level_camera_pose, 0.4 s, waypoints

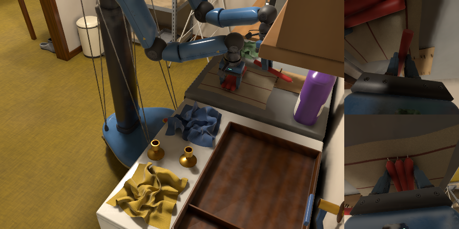R 257 742 1030, 9 98 18, -89 0 46, 62. L 425 693 1092, 16 96 -21, 79 0 61, 20. Base. Camera 1610, 0 67 74, 100 0 0
R564685508509598518411500546062 L606673523516596479579500561020 B500500500

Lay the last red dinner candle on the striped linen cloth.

R564685508510598518411500546060 L600674532505597475598500522016
